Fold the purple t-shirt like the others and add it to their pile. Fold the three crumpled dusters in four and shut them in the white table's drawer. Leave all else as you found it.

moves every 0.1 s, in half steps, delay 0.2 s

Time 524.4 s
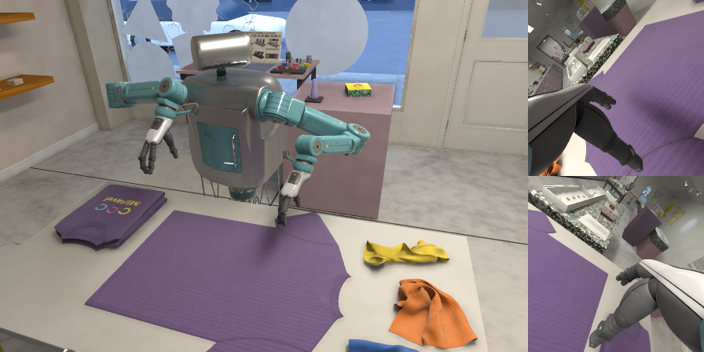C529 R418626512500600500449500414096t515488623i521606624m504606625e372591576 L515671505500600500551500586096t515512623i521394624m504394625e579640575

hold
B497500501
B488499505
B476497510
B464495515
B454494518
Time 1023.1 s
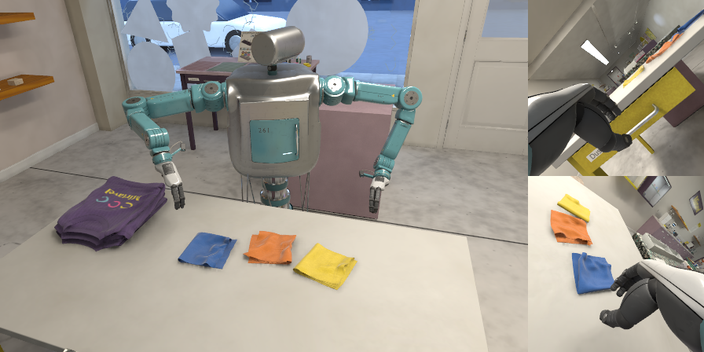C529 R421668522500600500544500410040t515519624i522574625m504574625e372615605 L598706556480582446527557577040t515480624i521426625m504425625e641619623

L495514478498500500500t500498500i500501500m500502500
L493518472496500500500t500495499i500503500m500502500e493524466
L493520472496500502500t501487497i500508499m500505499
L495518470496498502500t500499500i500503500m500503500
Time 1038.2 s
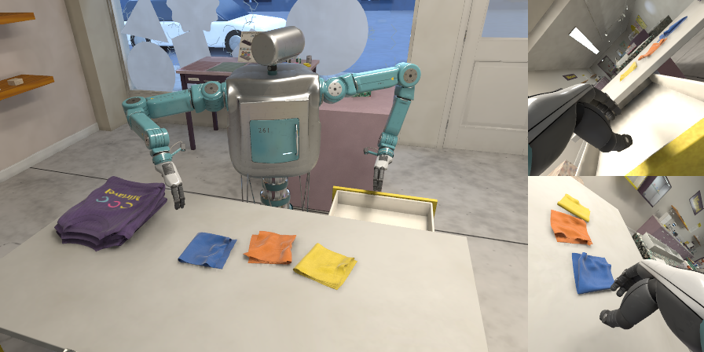C529 R421668522500600500544500410040t515519624i522574625m504574625e372615605 L607697579485589458529545584043t515482625i522424626m504424625e640599635

L464482433506500496500t500502500i500498500m500498500
L462478437510500496500t500504500i500497500m500497500
L462476439510500496500t500502500
L460476439510500496500t500504500i500496500m500497500
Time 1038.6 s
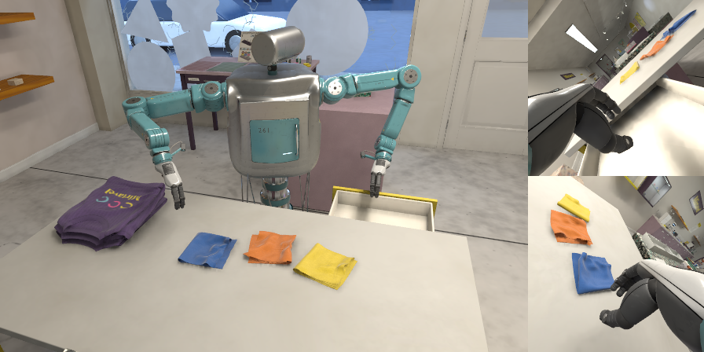C529 R421668522500600500544500410040t515519624i522574625m504574625e372615605 L599694564487592462530540586048t515485625i522422626m504422625e641601633

L462476443508500496500
L475484465506500498500
hold
L500500498
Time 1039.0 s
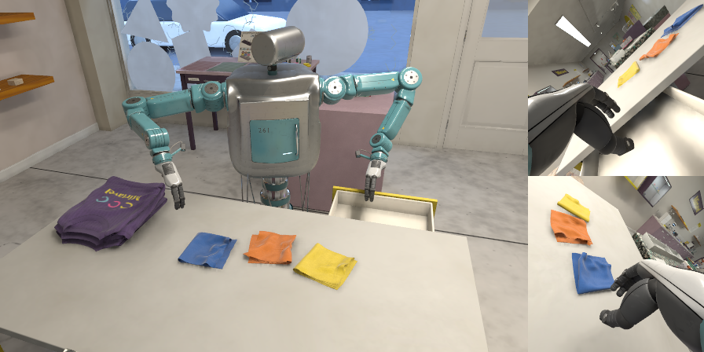C529 R421668522500600500544500410040t515519624i522574625m504574625e372615605 L592689554489594468531534589055t515488625i522418626m504419625e641604630

hold
L498500494m500499500
L487498474504500498500
L472494451508502496500
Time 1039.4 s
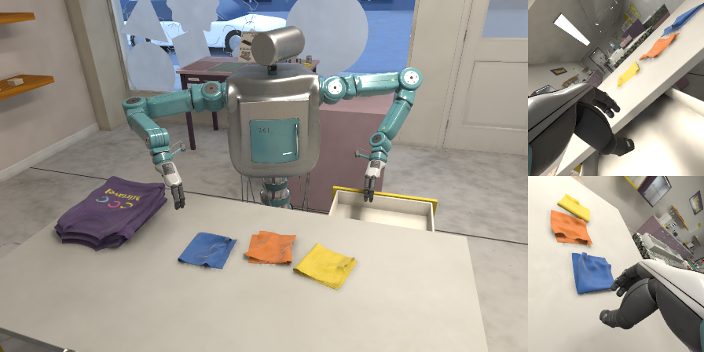C529 R421668522500600500544500410040t515519624i522574625m504574625e372615605 L592689553489594468531534589055t515488625i522418626m504419625e641604629

L464494441510504496500t500501500m500499500
L464494439510504496500
L464492439510504496500i500499500
L458490435510504496500e486574451
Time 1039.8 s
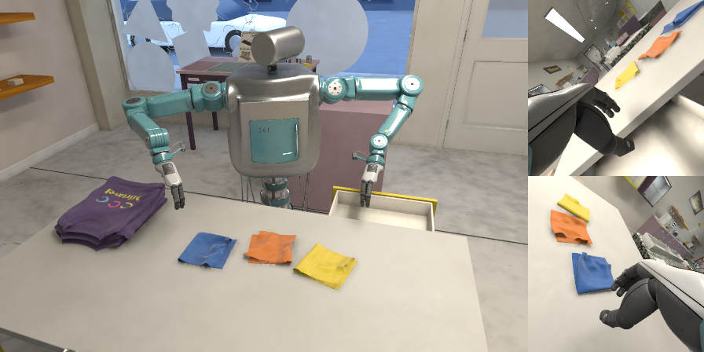C529 R421668522500600500544500410040t515519624i522574625m504574625e372615605 L585688542491596474534527590056t515489625i522418626m504418625e641614622

L455492426512504494500t500501500i500498500m500499500
L453494424514504494500
L451490422512506494500t500502500m500498500
L451492422512506494500
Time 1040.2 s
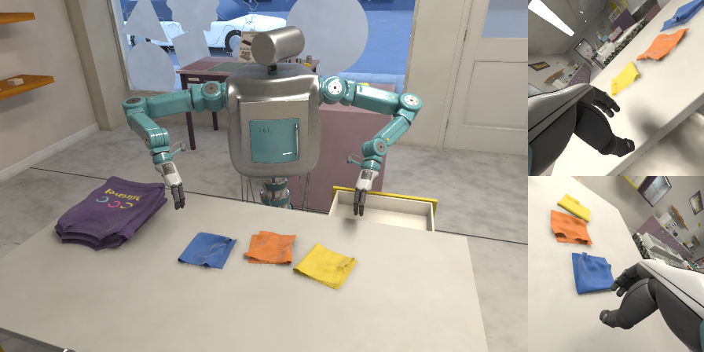C529 R421668522500600500544500410040t515519624i522574625m504574625e372615605 L577687529493598482537519591058t515489625i522417626m504417625e639626614

L451494422512506494500
L451500426510506496500
L452506430506506496500
L454510430502508496500
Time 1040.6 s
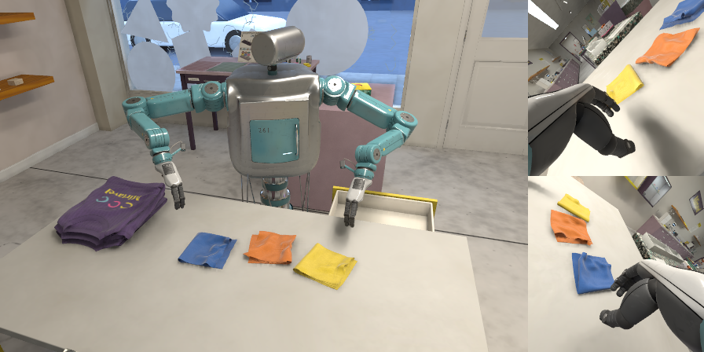C529 R421668522500600500544500410040t515519624i522574625m504574625e372615605 L566686513496600492541509591060t515491625i522416626m504415625e629637595

L456514432502508498500
L456514432502508498500
L454514432502508498500
L454516432502510498500
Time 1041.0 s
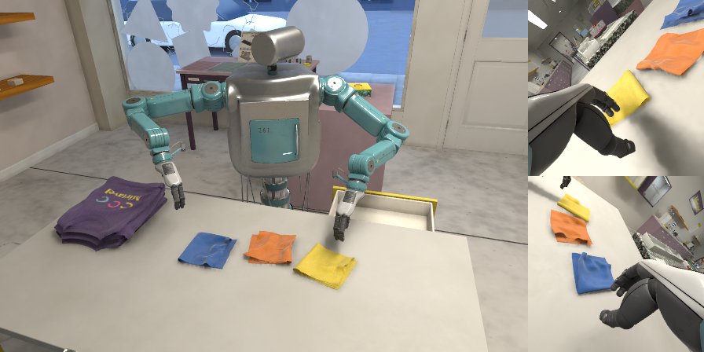C529 R421668522500600500544500410040t515519624i522574625m504574625e372615605 L555689496498600496547504588060t515491625i522416626m504415625e613642576

L456516434502510498500
L458514437502508498500
L462514443502508498500
L473516459
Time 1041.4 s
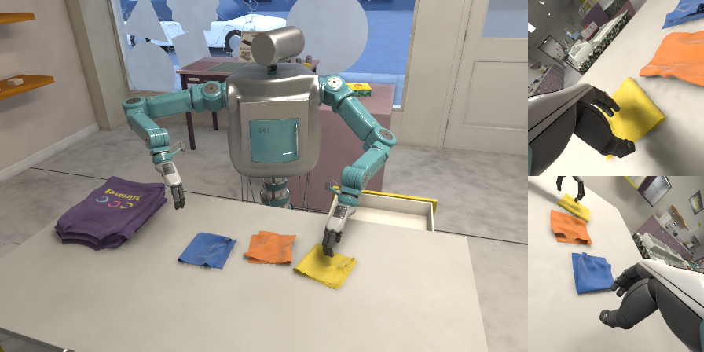C529 R421668522500600500544500410040t515519624i522574625m504574625e372615605 L547691484499600499553502585060t515491625i522416626m504415625e601642567

L485516477
L494516490
L500516496
L500516498
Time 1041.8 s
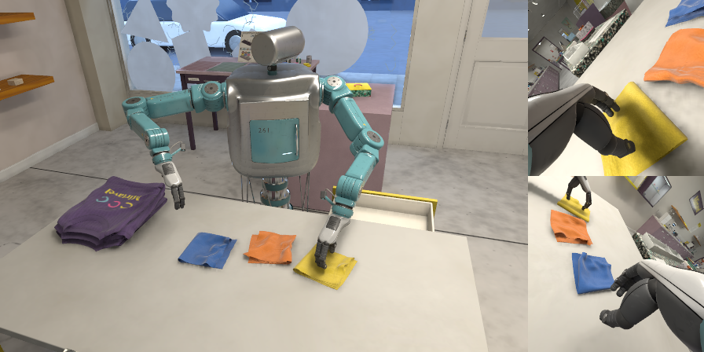C529 R421668522500600500544500410040t515519624i522574625m504574625e372615605 L542695477499600500556501583060t515491625i522416626m504415625e587640560

L500516500
hold
L500504500
hold
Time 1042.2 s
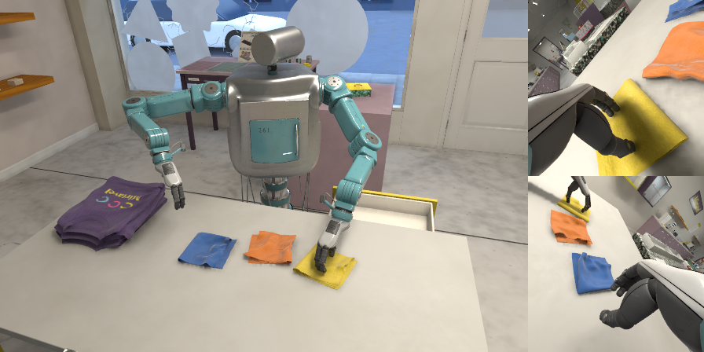C529 R421668522500600500544500410040t515519624i522574625m504574625e372615605 L542698476499600500555501583060t515491625i522416626m504415625e586641560

hold
L502502502t501500500
L504502504m501500500
L506504508
L510504514500498498500
L513502518500496498500i499500500e530500511
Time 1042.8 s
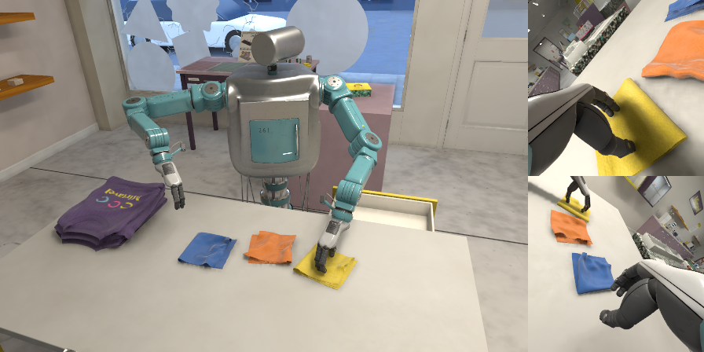C529 R421668522500600500544500410040t515519624i522574625m504574625e372615605 L542698477499600499555501583060t515491625i522416626m504415625e586642561

L513504520502496500500
L513502520502496502500m500501500
L513502520500496500500
L513502518500496500500
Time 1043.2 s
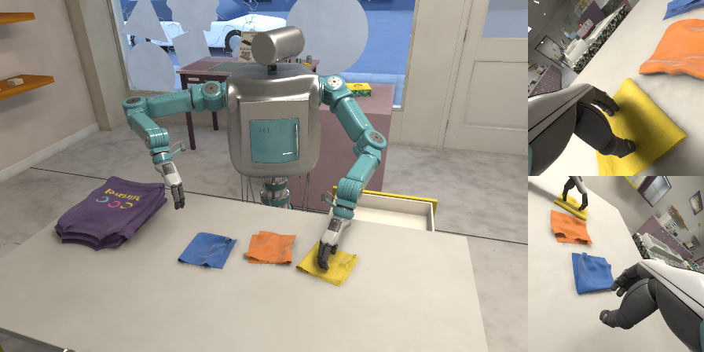C529 R421668522500600500544500410040t515519624i522574625m504574625e372615605 L544698480500600499553501585060t515491625i521415626m505415625e593642564

L513502518
L513504518502496500500m499501500
L513502520
L515502521500496500500
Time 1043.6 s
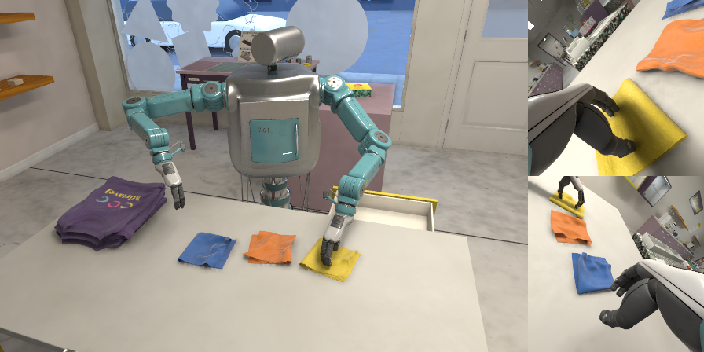C529 R421668522500600500544500410040t515519624i522574625m504574625e372615605 L547698484500600499551501586060t515491625i521415626m504416625e598643567

L513502518t500500499
L508502510i500501499
hold
Lm501500500
